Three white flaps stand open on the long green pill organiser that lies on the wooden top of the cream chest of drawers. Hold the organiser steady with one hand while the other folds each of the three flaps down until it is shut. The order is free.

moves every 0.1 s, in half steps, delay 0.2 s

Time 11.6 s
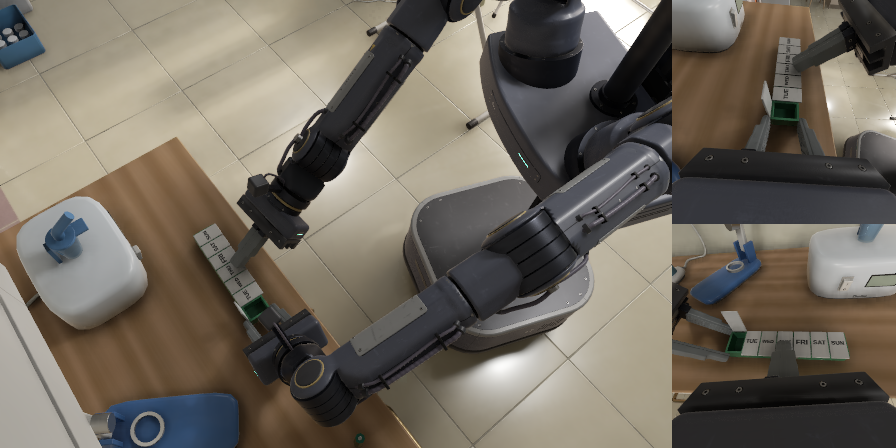C562 R464711343441559446433500574000e545631419 L475717322455564562581500558039e566657325

R502498501504500495500
R498470489504498495500
R494444464500494500500
R497436442497488501500
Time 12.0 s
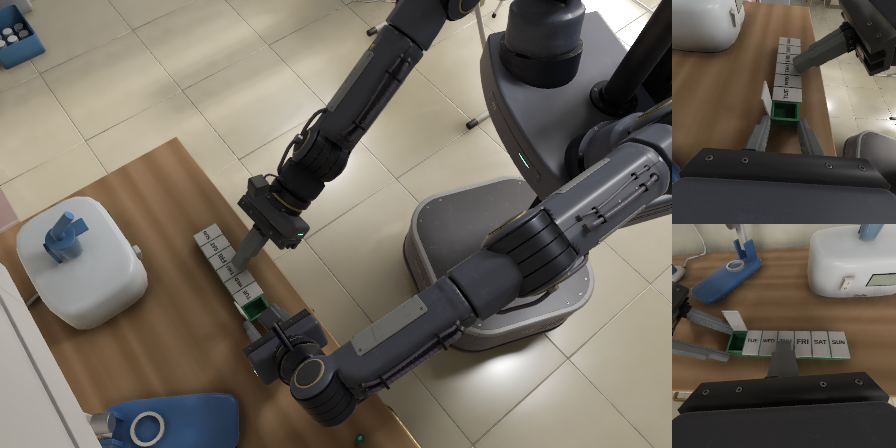C562 R463709341442561446432500573000e542631423 L475717322456564563581500558039e566657325

R508448429497486501500
R513464428497488503500
R512488430497490503500
R504510440497492501500
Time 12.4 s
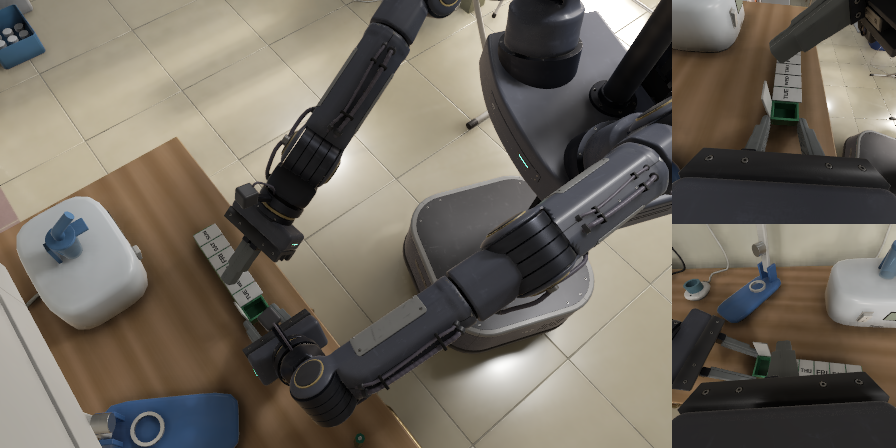C562 R464699329446560441427500568000e538636425 L475717322456564563581500558039e566657325

R499524468
R498520493499498502500
R508506507
R517498517
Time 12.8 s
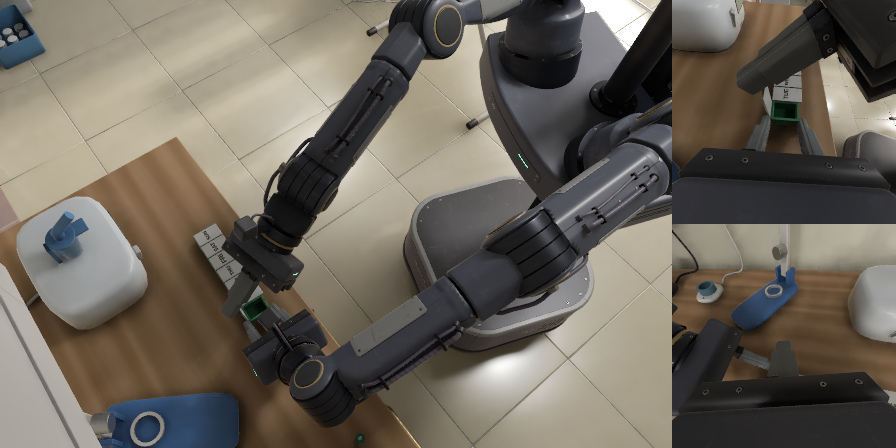C562 R464702318448559438424500564000e539651418 L475717322456564563581500558039e566657325

R522494521
R525496524
R529502525
R530508523503500499500
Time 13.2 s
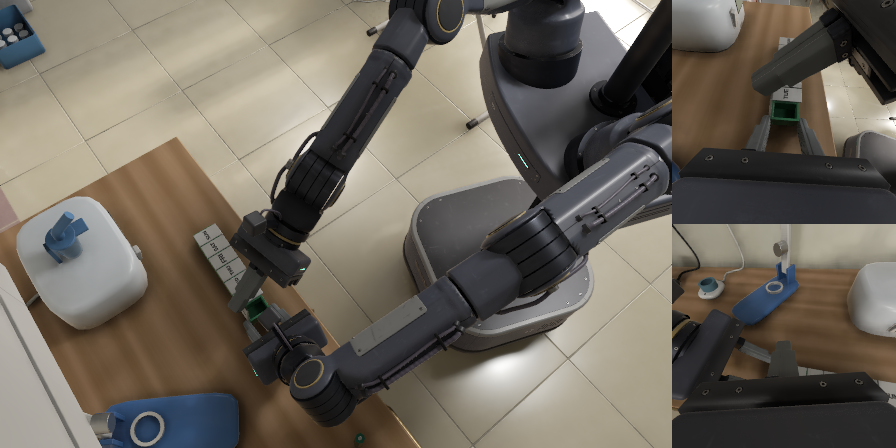C562 R468702321448558438423500564000e539642421 L475717322456564562581500558039e566657325

R531520521503500497500e505478504
R527526520
R522532516503500499500
R516530510503500499500
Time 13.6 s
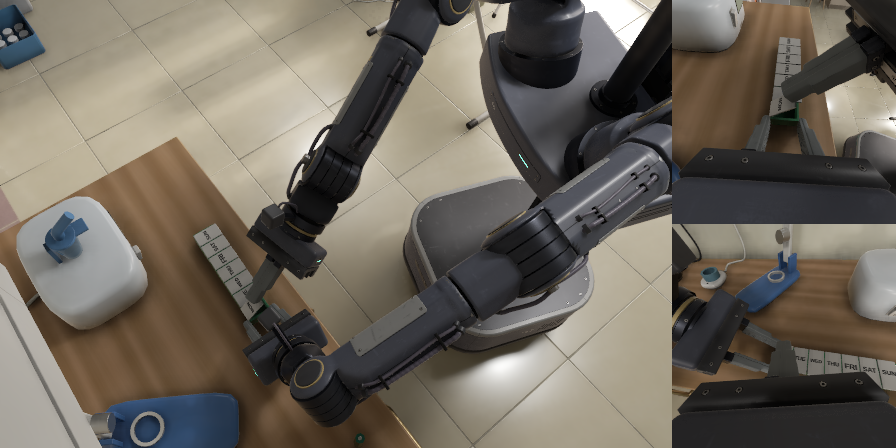C562 R473705325449560439423500564000e541636421 L475717322456564562581500558039e566657325

R511534510
R507532509
R506526506
R506526508503500497500
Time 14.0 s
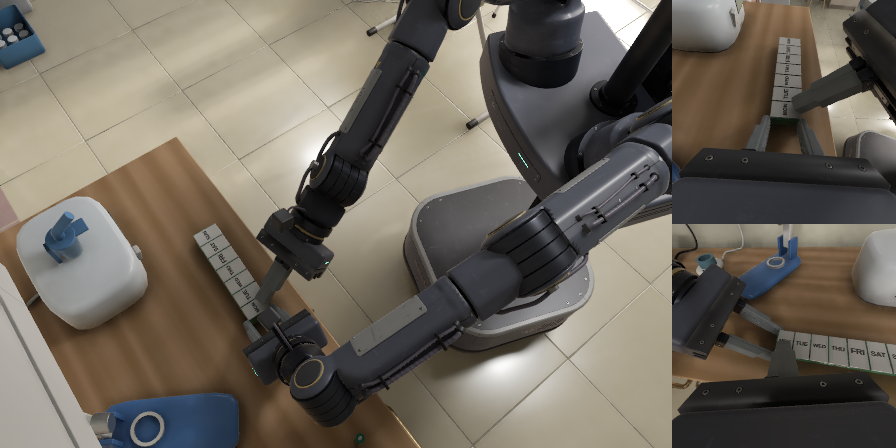C562 R475711327448560438423500564000e544634418 L475717322455564562581500558039e566657325

hold
hold
R505504510 L503498503500500500517
R503482516
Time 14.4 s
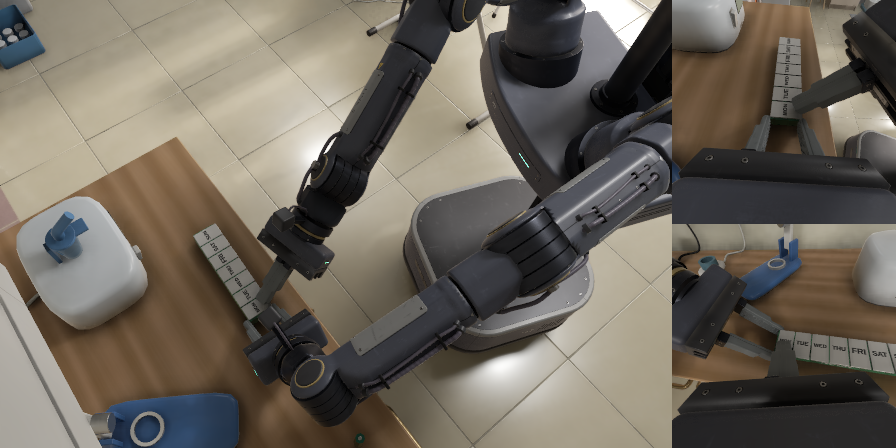C562 R475711327449559438423500564000e544635418 L475717322455564562581500558039e566657325

R496464530
R490452547500500500540 L503496503
R490456558500500500540 L507490498
R486458563500500500540 L512482491
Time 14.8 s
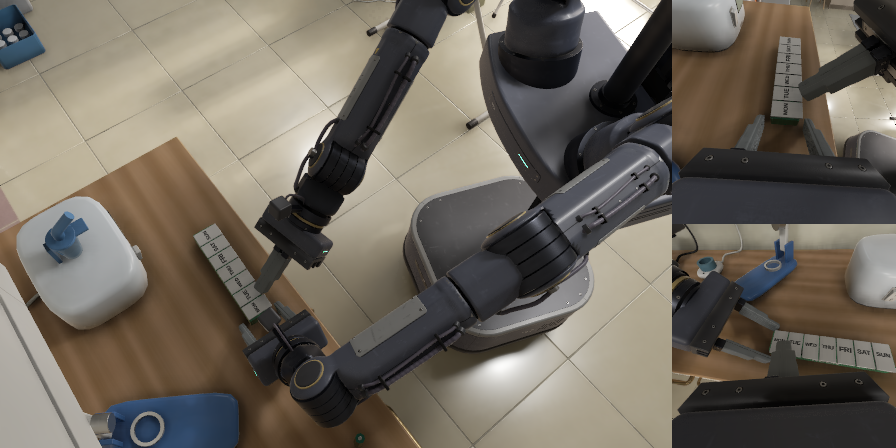C562 R475706331449561439423500564000e543631422 L475717322456564562581500558056e566657325

R487460559500500500540 L526460482
R489466554500500500540 L538440475
R493472544500500500529 L545430469
R495480532 L543436469
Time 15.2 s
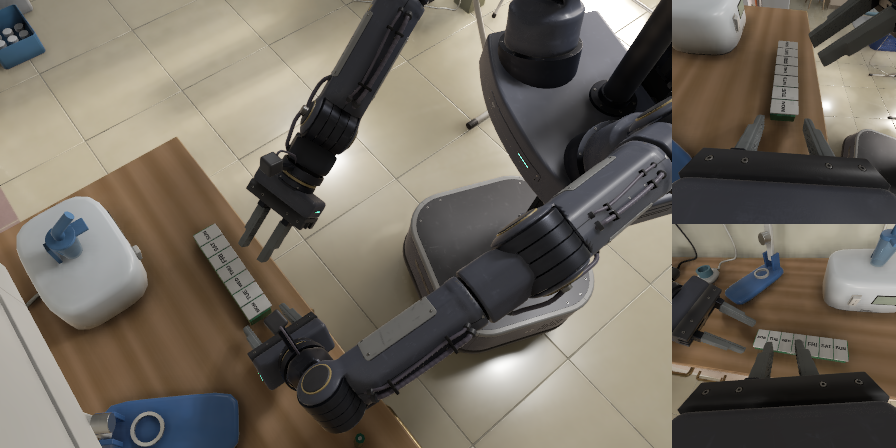C562 R472698344449561439423500564038e541621432 L478711319455564562581500558056e568652323

R496488522 L534448476
R497492514 L525462483
R499494508 L513480492
L508490496
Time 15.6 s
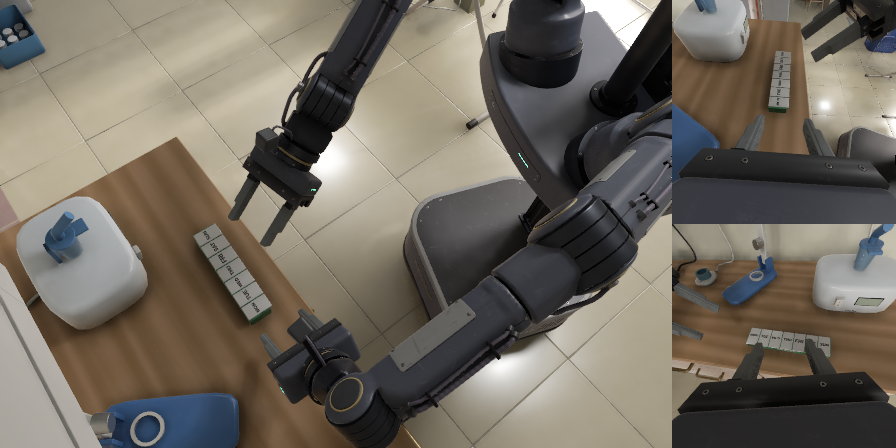C562 R470694350449561439423500564059e539617440 L487698312455564562581500558056e575638319

hold
hold
hold
R501498503
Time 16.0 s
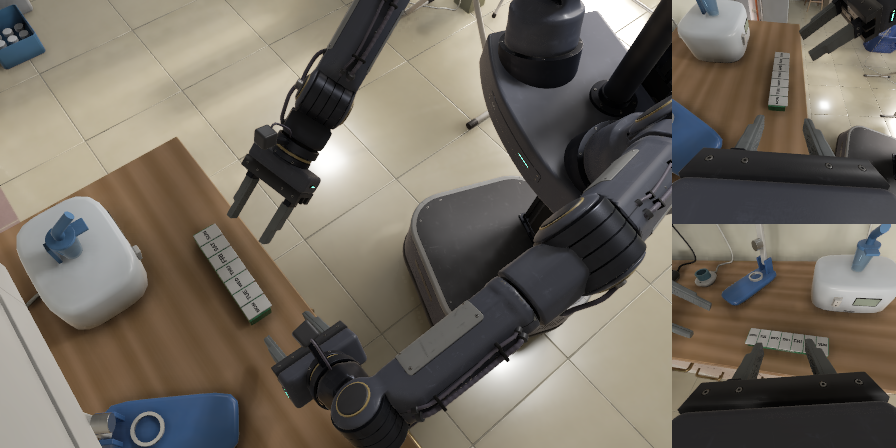C562 R470694350449561439423500564059e539617441 L488697311455564562581500558056e576638319

hold
hold
hold
hold
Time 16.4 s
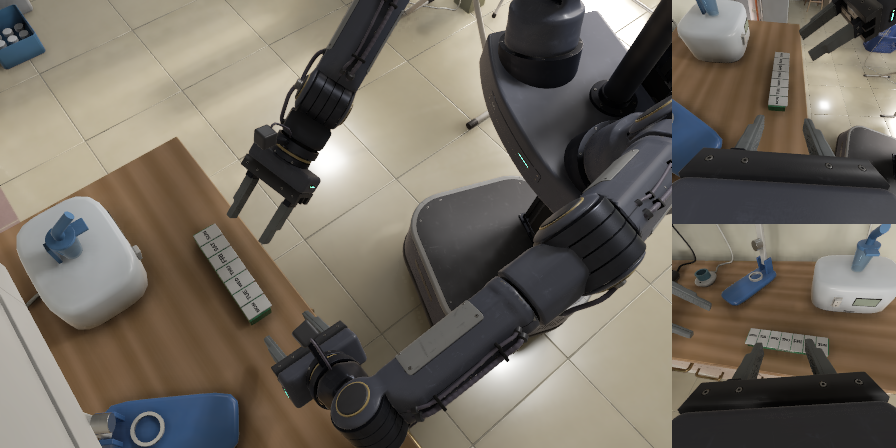C562 R470694350449561439423500564059e539617441 L488697311455564562581500558056e576638319

R503498503
hold
hold
hold
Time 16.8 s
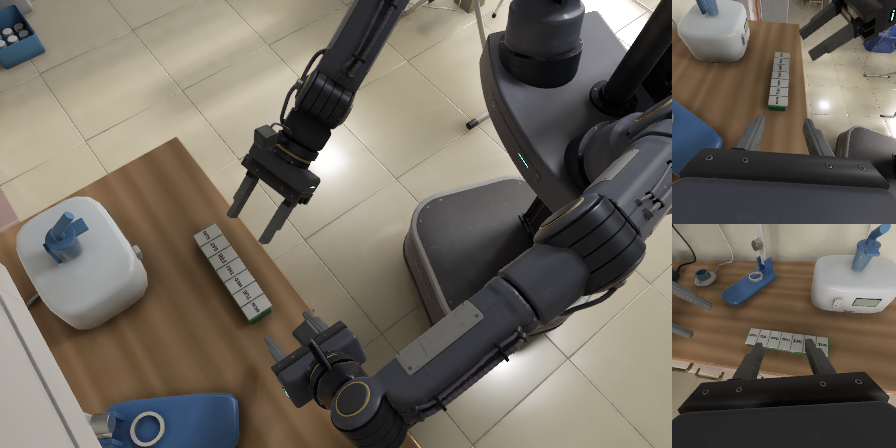C562 R470694350449561439423500564059e539617441 L488697311455564562581500558056e576638319

done
